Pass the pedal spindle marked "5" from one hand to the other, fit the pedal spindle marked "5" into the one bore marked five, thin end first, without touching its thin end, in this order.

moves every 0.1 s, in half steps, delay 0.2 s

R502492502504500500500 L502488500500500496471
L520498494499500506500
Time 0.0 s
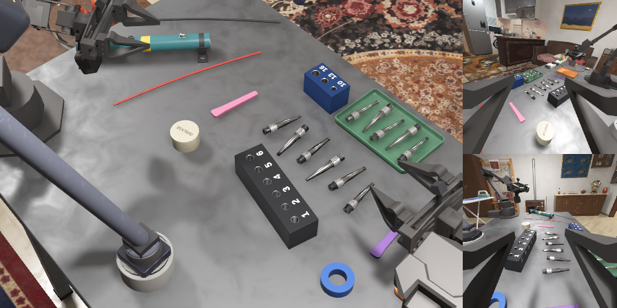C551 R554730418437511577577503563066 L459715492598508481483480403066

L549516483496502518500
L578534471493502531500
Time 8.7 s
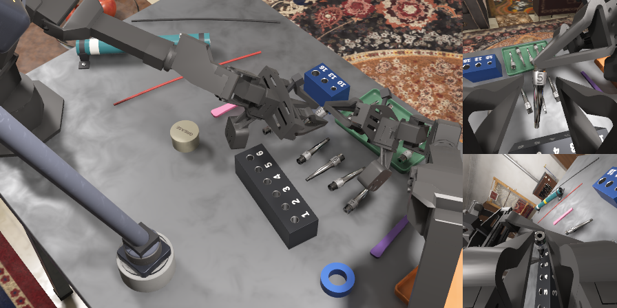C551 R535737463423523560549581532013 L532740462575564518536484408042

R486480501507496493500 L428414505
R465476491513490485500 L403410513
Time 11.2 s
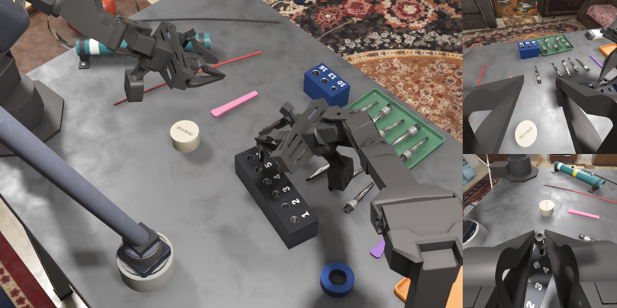C551 R504740448433559544559506581013 L487728480576563517536482408042

R492510505506500501500
R494518503
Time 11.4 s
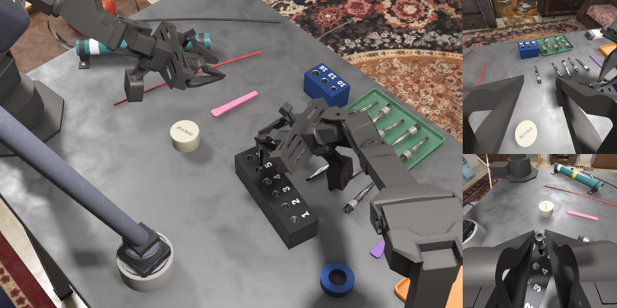C551 R504740449433559545559505581013 L487728480576563517536482408042

R496526502
R498530502
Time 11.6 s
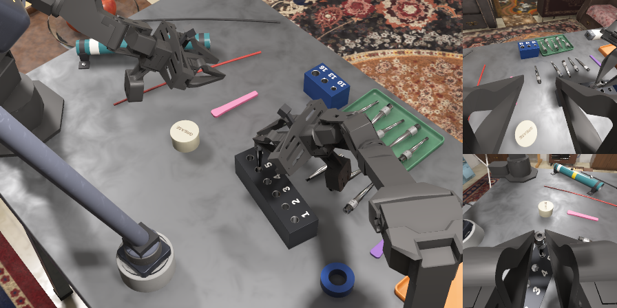C551 R503741449433558546559504581013 L487728480576563517536482408042

R498532502
R498534502500502502500
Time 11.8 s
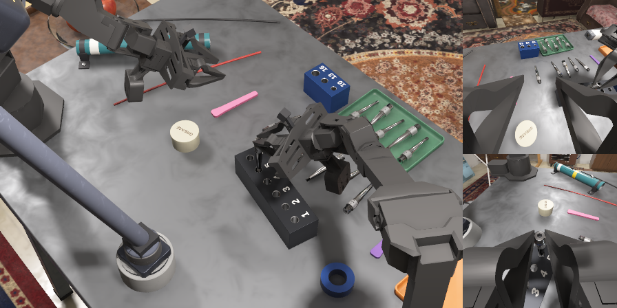C551 R503744449433558546559503581013 L487728480576563517536482408042

R498530502
R498526502
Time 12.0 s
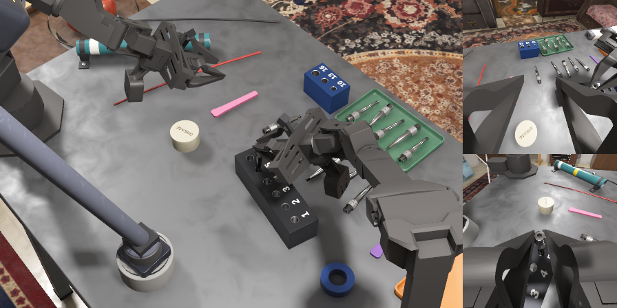C551 R503747449433558546558503581013 L487728480576563517536482408042

R498516502
R498510502502500500500
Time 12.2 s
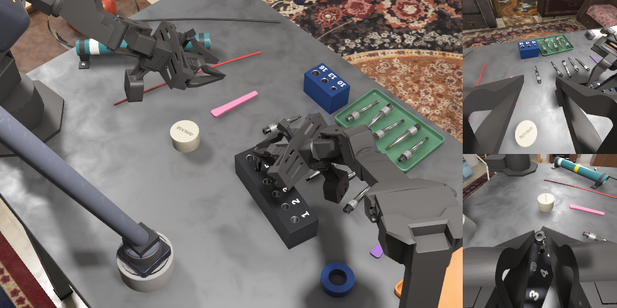C551 R503750449433558546559503581013 L487728480576563517536482408042

R498504502
R498498502
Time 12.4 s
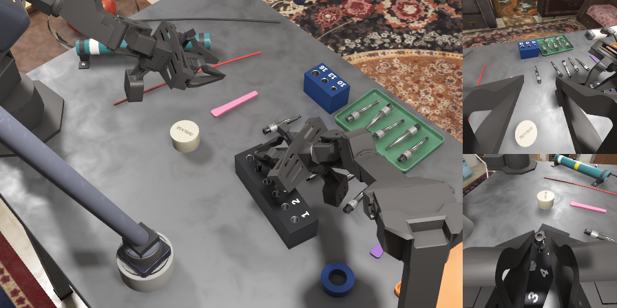C551 R504753449433558546559504581013 L487728480576563517536482408042

hold
hold
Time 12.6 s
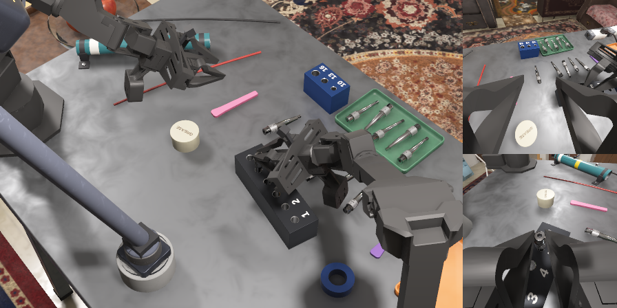C551 R504754449433558546559504581013 L487728480576563517536482408042

R498496500502500500524
hold
hold
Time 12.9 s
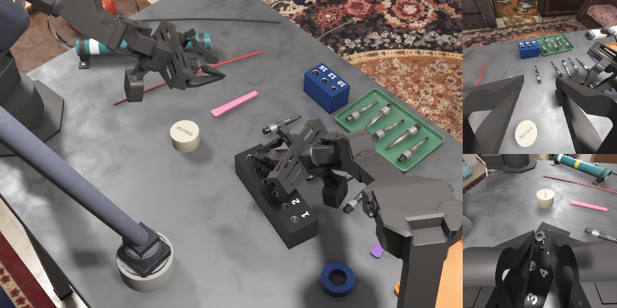C551 R504754449433558546559504581013 L487728480576563517536482408042

hold
hold
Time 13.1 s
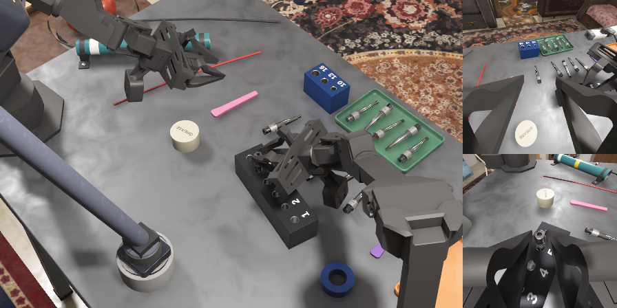C551 R504754449434559546559503580024 L487728480576563517536482408042

hold
R506480495
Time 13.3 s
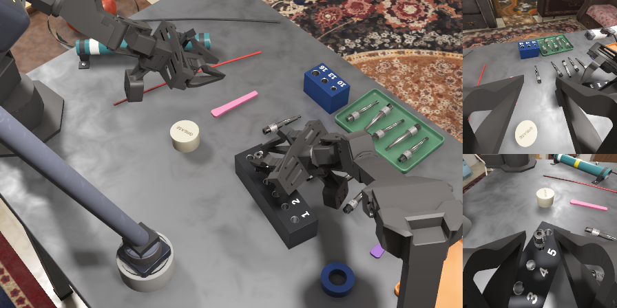C551 R504754449434559546559503580037 L487728480576563517536482408042

R523460484
R543432470
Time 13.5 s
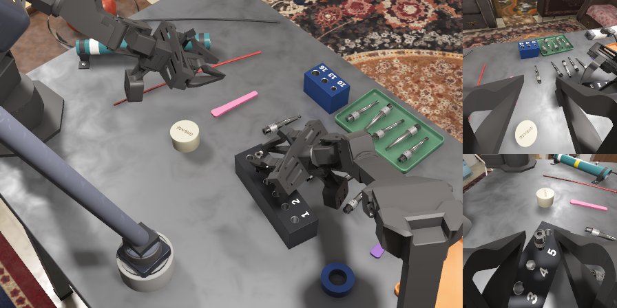C551 R504754449434559546559503580037 L487728480576563517536482408042

R565400462
R576386455
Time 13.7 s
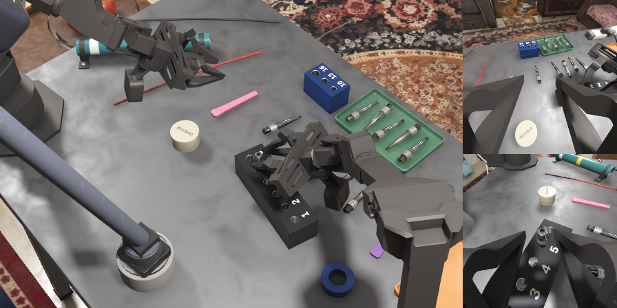C551 R505754447433560545559505581037 L487728480576563517536482408042

R578384449506500501500
R566402456
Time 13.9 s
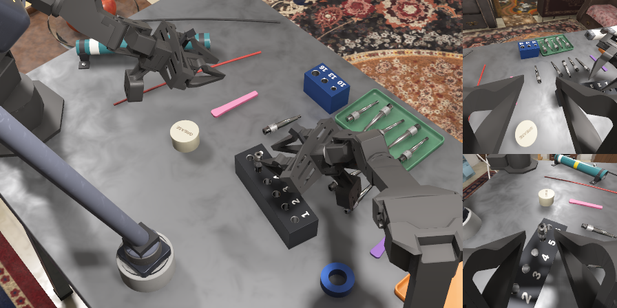C551 R510747444433559545559505581037 L487728480576563517536482408042

R543432470
R521460484504500500500
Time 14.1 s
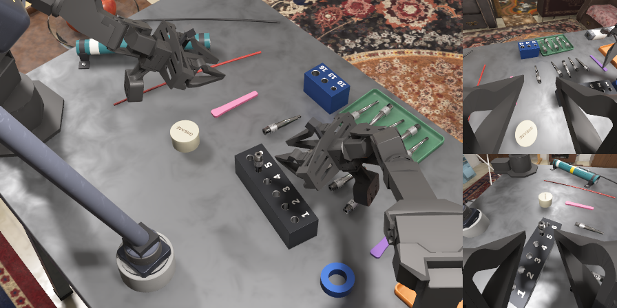C551 R516739440433559546559505581037 L487728480576563517536482408042

hold
hold
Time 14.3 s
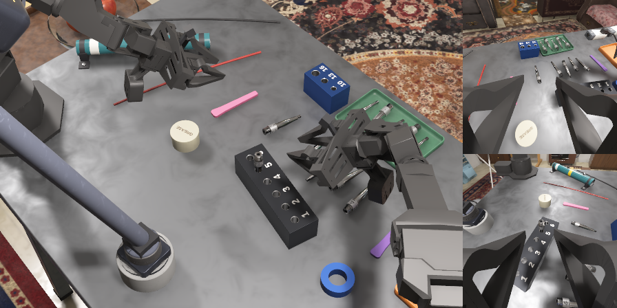C551 R520735438433559546559504581037 L487728480576563517536482408042

hold
hold
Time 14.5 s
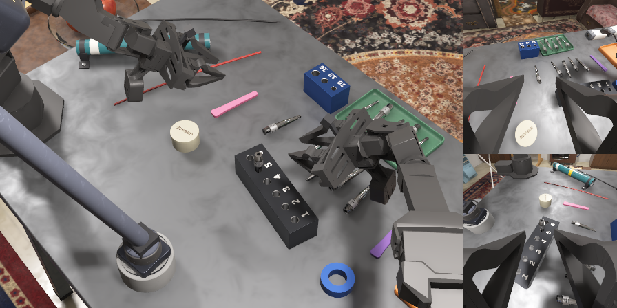C551 R520735438433559545559504581037 L487728480576563517536482408042

hold
hold
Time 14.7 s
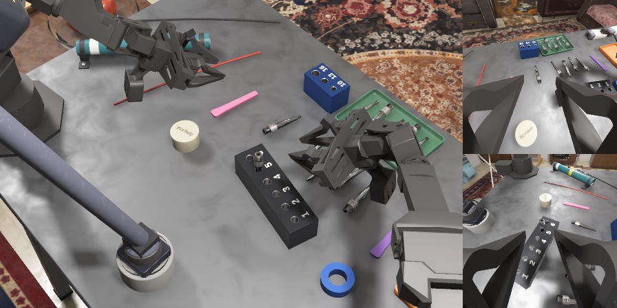C551 R520735438433559545559504581037 L487728480576563517536482408042

hold
hold
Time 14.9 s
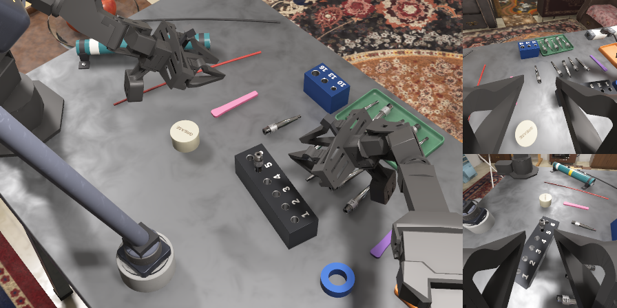C551 R520735438433559545559504581037 L487728480576563517536482408042

hold
hold
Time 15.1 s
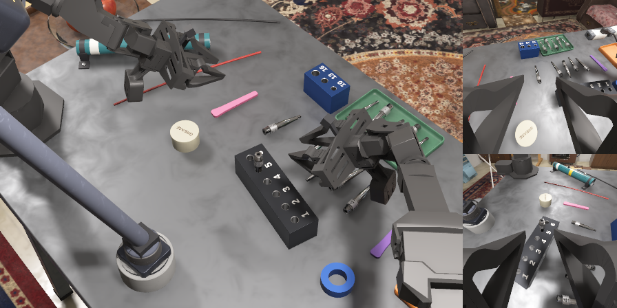C551 R520735438433559545559504581037 L487728480576563517536482408042

done
